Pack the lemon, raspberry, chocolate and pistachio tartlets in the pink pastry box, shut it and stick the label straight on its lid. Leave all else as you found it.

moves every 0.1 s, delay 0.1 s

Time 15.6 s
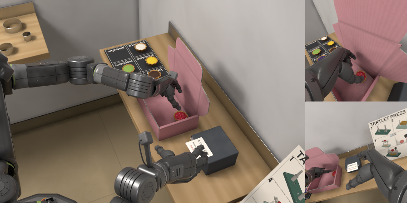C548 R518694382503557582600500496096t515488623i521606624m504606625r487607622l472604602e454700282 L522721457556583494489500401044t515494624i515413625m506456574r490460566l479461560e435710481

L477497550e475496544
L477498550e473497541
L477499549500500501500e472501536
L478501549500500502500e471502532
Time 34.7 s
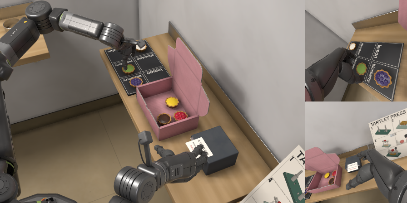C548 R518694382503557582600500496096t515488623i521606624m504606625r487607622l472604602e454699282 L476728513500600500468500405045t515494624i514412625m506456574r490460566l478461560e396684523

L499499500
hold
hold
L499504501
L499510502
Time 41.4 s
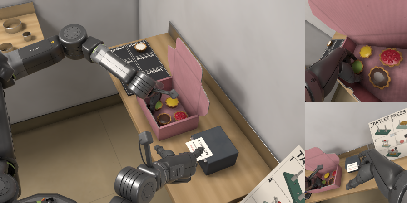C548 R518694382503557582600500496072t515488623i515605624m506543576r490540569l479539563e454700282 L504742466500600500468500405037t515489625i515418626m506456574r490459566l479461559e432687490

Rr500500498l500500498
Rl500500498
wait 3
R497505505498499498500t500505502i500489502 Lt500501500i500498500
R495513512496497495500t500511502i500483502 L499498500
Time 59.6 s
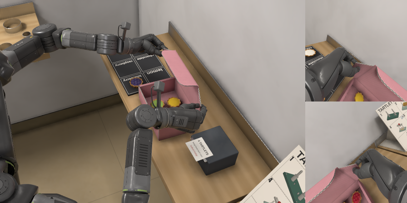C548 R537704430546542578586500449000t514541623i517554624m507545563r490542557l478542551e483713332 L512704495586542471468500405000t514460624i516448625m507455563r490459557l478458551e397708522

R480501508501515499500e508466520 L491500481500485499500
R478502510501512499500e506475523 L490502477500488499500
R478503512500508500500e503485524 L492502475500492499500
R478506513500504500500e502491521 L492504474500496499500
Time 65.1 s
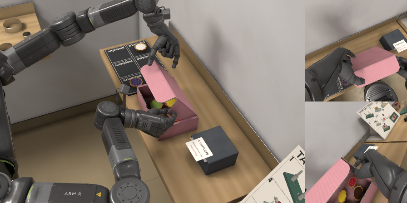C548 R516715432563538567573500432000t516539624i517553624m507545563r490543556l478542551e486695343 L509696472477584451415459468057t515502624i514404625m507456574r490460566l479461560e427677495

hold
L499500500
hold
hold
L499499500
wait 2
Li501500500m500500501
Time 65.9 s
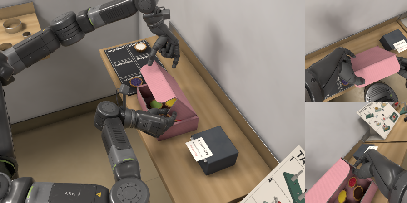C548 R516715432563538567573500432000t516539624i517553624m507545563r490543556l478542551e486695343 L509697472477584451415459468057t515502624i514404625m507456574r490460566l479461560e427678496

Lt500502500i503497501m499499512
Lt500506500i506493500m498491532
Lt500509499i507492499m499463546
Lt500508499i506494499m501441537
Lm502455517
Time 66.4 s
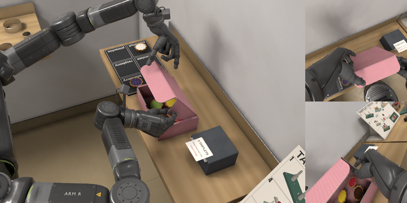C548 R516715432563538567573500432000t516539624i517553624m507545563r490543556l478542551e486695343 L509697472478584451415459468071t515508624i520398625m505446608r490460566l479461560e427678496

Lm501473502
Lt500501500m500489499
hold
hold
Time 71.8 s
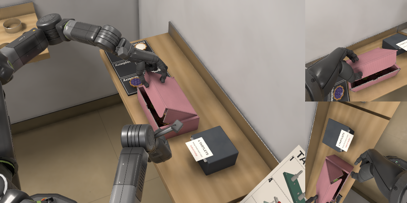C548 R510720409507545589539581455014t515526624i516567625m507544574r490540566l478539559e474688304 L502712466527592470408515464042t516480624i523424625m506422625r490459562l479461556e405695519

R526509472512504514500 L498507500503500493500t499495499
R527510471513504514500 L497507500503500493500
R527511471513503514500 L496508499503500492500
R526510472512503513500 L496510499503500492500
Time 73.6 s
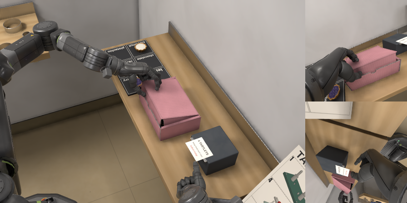C548 R532727386504514599500599486014t515526624i516567625m507544574r490540566l478539559e467699294 L498722465546586477413537467039t515478624i523429624m507421626r490459562l479461556e398705522

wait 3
Lt500497500i500498501m499506499
L499501500499500502500t500505501i500492501m499500500r500500502l500500502
L499501500499500503500t500514501i501485501m499493500
L499501500499500503500t500516500i501485500m500490499
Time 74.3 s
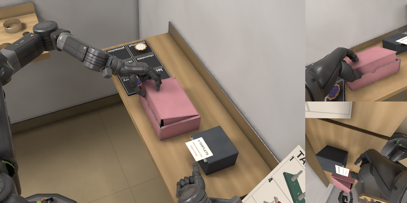C548 R532728386504514599500599486014t515526624i516567625m507544574r490540566l478539559e467699294 L498722465545586477413536466044t515481624i523423625m507420626r490459563l479461557e398705522

L499501500499500503500m500490500r500500502l500500502
L499499500498500502500m500495500
L499499500499500502500m500499500e501495500
L498499500499500502500t500501500r500501501l500500501
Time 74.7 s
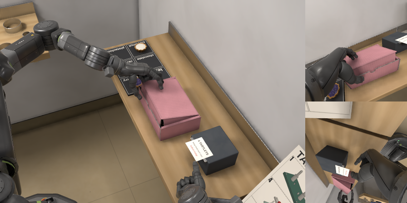C548 R532728386504514599500599486014t515526624i516567625m507544574r490540566l478539559e467699294 L498722465542588475412532466069t515495624i524411625m506410625r490459565l479461559e399704522

L498499500499500502500
L499499500499499502500
L499499500499500502500
L499500500499500502500
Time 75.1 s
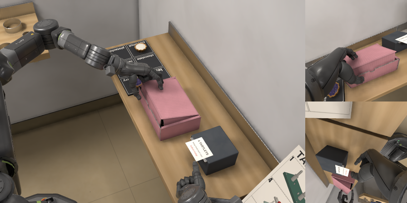C548 R532728386504514599500599486014t515526624i516567625m507544574r490540566l478539559e467699294 L498722464539589475411529465070t515496624i524411625m507410625r490460566l478461560e399703522

L499500500499500502500
L499501500499500503500m499501500
L498503500499500503500
L497506500499500503500m499502501
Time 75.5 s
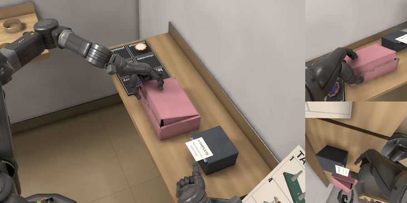C548 R532728386504514599500599486014t515526624i516567625m507544574r490540566l478539559e467699294 L497722464536589474410526465071t515496624i524411625m507409625r490460566l478461560e400702522

L497509499
L497510499m499503501
L497510499
L497510500m500503500
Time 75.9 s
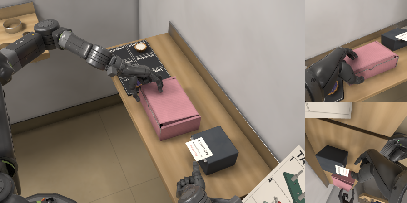C548 R532728386504514599500599486014t515526624i516567625m507544574r490540566l478539559e467699294 L497725464535590473410525465071t515496624i524411625m506409626r490460566l478461560e400703521

L497509500m500504500
L497509500
hold
L498503500m499505500
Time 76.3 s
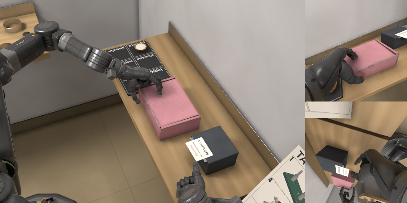C548 R532728386504514599500599486014t515526624i516567625m507544574r490540566l478539559e467699294 L496728464535590473410525465071t515496624i524411625m507409625r490460566l478461560e399705522

L499496500m499506500
L500489500499500501500t500496500i499503500m499505500
L503482504496498501500t500494500i499505500m500505500
L506479508493496501500i500505500m500505500
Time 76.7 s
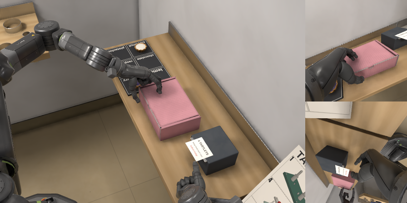C548 R532728386504514599499599486014t515526624i516567625m507544574r490540566l478539559e467699294 L497726464535590473410524464066t515494624i524412625m506413626r490460566l478461560e400704522

L512482513489494501500t500495500i500505500m500505500e501493500
L516487516486493501500t500495500i500505500m500505500
L519490518484492501500i500505500m500505500
L518492518484492502500t500496500i500505500m500505500
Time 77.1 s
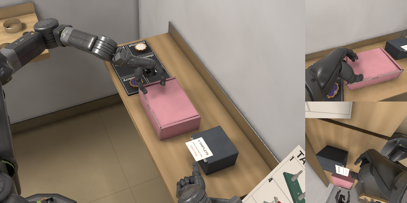C548 R532727386504514599500599486014t515526624i516567625m507544574r490540566l478539559e467699294 L502719469536585462413516454053t515487624i524419625m506419626r490460566l478461560e400701521

L518493517484492501500t500496500i500505500m500505500
L516493516486493501500t500496500i500505500m500505500
L512494513489494501500t500496500i500505500m500506500
L507496509493496501500t500496500i500505500m500505500
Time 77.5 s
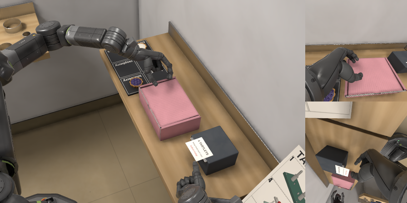C548 R532728386504514599500599486014t515526624i516567625m507544574r490540566l478539559e467699294 L510716475539577448418503443043t515483624i524425625m506426626r490460566l478461560e402703520

L503498504t500496500i500505500m500506500
Lt500496500i500505500m500506500
Lt500496500i500505500m500506500
Lt500496500i500505500m500506500
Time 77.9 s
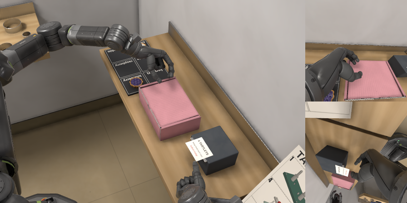C548 R532728386504514599500599486014t515526624i516567625m507544574r490540566l478539559e467699294 L511716476539575446419500441031t515478624i524431625m506433626r490460566l478461560e403703520

Lt500496500i500505500m500506500
Lt500496500i500505500m500506500
Lt500496500i500505500m500506500
L498499501t500495500i500505500m500506500
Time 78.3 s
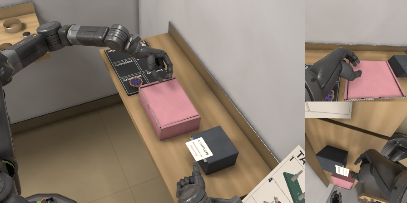C548 R532728386504514599500599486014t515526624i516567625m507544574r490540566l478539559e467699294 L511716476539575446419500441020t515474624i524438625m506441626r490460566l478461560e403703520

Lt500495500i500505500m500506500
Lt500495500i500505500m500506500
Lt500495500i500506500
Lt499495500i500506500
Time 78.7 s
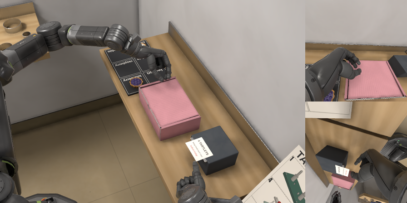C548 R532728386504514599500599486014t515526624i516567625m507544574r490540566l478539559e467699294 L511716476539575446419500441007t516468624i524444626m506448626r490460566l478461560e403703520

Lt499495500i500505500
R500499504 Lt500495500
R502499510 Lt500495500
R504498515t500505500i499496500 Lt500495500
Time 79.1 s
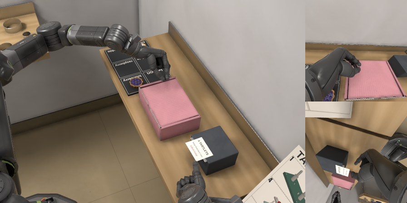C548 R532728387504514599500599486014t515526624i516567625m507544574r490540566l478539559e467699295 L511716476539575446419500441000t515462624i524449626m506449626r490460566l478461560e403703520

R504498517 Lt500498499i500501499m500501499
R504499516t500505500i500496500 Lt501493497i499504498m500504497r500500499l501500499
R503499514t500504500i500496500e507497510 Lt501487495i498507497m500507496r500500497l501500497
R502498509t501507498i501492498m500500499r500500499 Lt501493498i499503499m500503499
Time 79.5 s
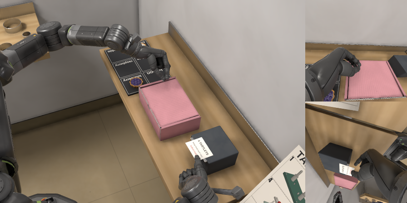C548 R535728393504514599499599486007t515531624i515563625m507544574r490540566l478539559e471699299 L511716476539575446419500441000t515459624i524450625m506450625r490460565l479461559e403703520

Rt500501500i500499500m499500500r500501500 Lt500497500i499501500m500501500r500500497l501500497
R499499501t501506498i501494498r500500499 Lr500500497l500500498
Rt501514495i502487495m500500497r500500497l501500498 Lt500497499l500499498
Rt500501501i500499501m500500501r500500501l501500500 Lt500497499i500502499r499499499
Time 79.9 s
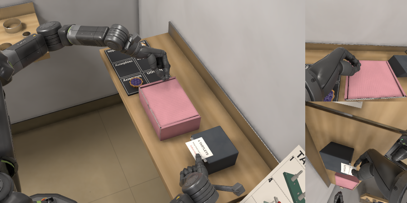C548 R535728395504514599500599486000t516537623i516557624m506544574r490540565l478539559e472698301 L511716476539575446419500441000t515459624i523449626m507450625r491460561l479461556e403703520

Rt499495503m500500501
Rt500499500i500501500m500500501r500500501l500500501
Rt502519492i503482492m500500497r500500497l500500498 Lr500499500
Rt504532485i506471485
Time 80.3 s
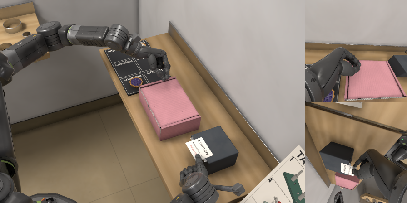C548 R535728395504514599500599486000t515538623i516555624m506544574r490540566l479539559e472698301 L511716476539575446419500441000t515459624i524450625m507450625r490459561l479460555e403703520

Rt499498501i499504501m500500501r500500501l500500501
Rt501509497i502492497m500500501r500500501l500500501
Rt503521490i504481490m500500497r500501498l500501498
Rt504526486i505474485m500500497r500500497
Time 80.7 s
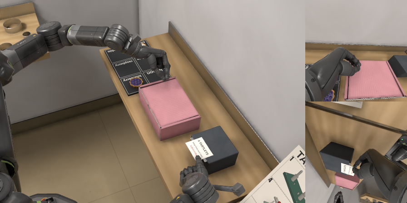C548 R535728395504514599500599486000t515542622i517553623m506544573r490540565l479539559e472698301 L511716476539575446419500441000t515459624i524450625m507450625r490459561l479460555e403703520

Rm500500497r500500497
R499498500500500501500t504526486i505474485m500500497r500500497l501501498
R499497500499500502500l501501498
R499497500498500504500i505474485m500500497r500500497l500501498
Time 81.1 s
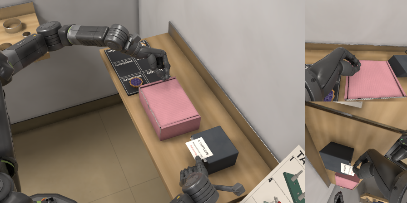C548 R535728395504514599499599486000t515543622i517552623m506544568r490541561l479541555e472698301 L511716476539575446419500441000t515459624i524450625m507450625r490459561l479460555e403703520

R500496501498500504500m500500497r500501497l500500498
R500496501498500504500
R500496501498500504500m500500497r500501498l500500498
R500497501498500505500
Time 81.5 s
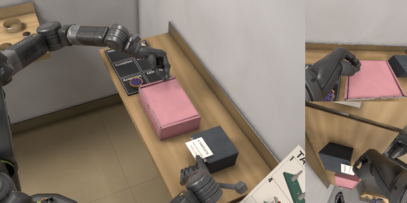C548 R535727395503517598493598483000t515543622i517552623m506544565r490541558l479541553e473697303 L511716476539575446419500441000t515459624i524450625m507450625r490459561l479460555e403703520

R500496501498500505500
R500496501498500505500m500501499r499501499
R500496501498501504500
R500496501498501504500
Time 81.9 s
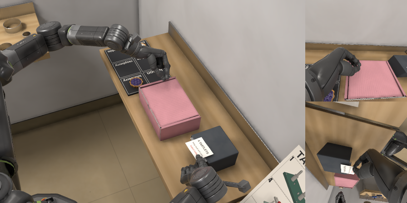C548 R535726395502520598486597480000t515543622i517552623m506545563r490542556l478541551e475697305 L511716476539575446419500441000t515459624i524450625m507450625r490459561l479460555e403703520

R500496501499500504500
R500496502499499504500
R500495502498500503500
R499495502498500503500
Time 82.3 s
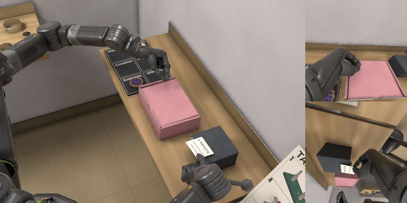C548 R536725396500522598481596478000t515543622i517552623m506545563r490542556l478541551e476696308 L511716476539575446419500441000t515459624i524450625m507450625r490459561l479460555e403703520

R499495501498500504500
R499496501499500504500
R500495501499500504500
R500495502499500503500t506525487
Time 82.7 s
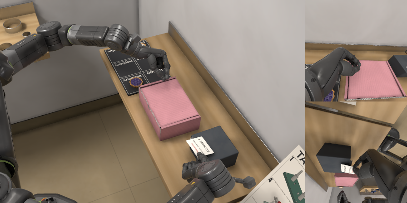C548 R536724396500524597476594476000t515543622i517552623m506545563r490542556l478541551e477694310 L511716476539575446419500441000t515459624i524450625m507450625r490459561l479460555e403703520

R499493503498500503500
R499492504
R498491504
R498491505
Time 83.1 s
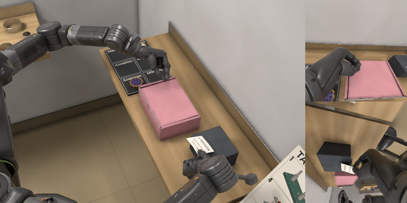C548 R536721397499526597472593474000t515543622i517552623m506545563r490542556l478541551e479693313 L511716476539575446419500441000t515459624i524450625m507450625r490459561l479460555e403703520

R497490506
R497489507501500499500
R496488507501500498500
R496490506501500498500
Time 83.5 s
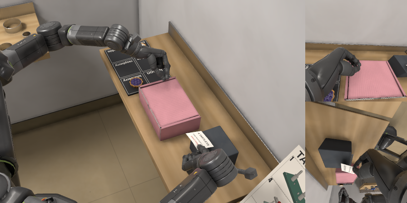C548 R535718400499526597473593475000t515543622i517552623m506545563r490542556l478541551e479692314 L511716476539575446419500441000t515459624i524450625m507450625r490459561l479460555e403703520

hold
hold
hold
hold
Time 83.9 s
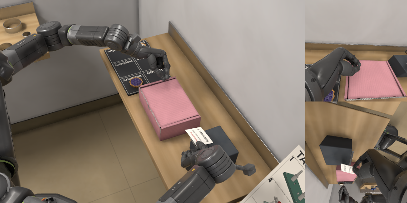C548 R535716401499525597474593476000t515543622i517552623m506545563r490542556l478541551e479691314 L511716476539575446419500441000t515459624i524450625m507450625r490459561l479460555e403703520

hold
R496493505500500499500
R492488513498500497500
R486487527495499493500
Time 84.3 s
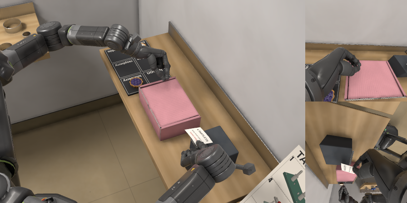C548 R534715402499525597475594476000t515543622i517552623m506545563r490542556l478541551e479691314 L511716476539575446419500441000t515459624i524450625m507450625r490459561l479460555e403703520

R480491539492498489500
R476494549490497486500e507481524
R474496552489497484500
R473497552489497483500
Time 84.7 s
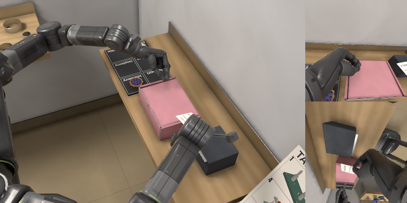C548 R527712418501536593491593464000t515543622i517552623m506545563r490542556l478541551e481686320 L511716476539575446419500441000t515459624i524450625m507450625r490459561l479460555e403703520

R474498551490497484500 L499498500
R476500548490498486500
R479503543492498488500
R483506534495499492500
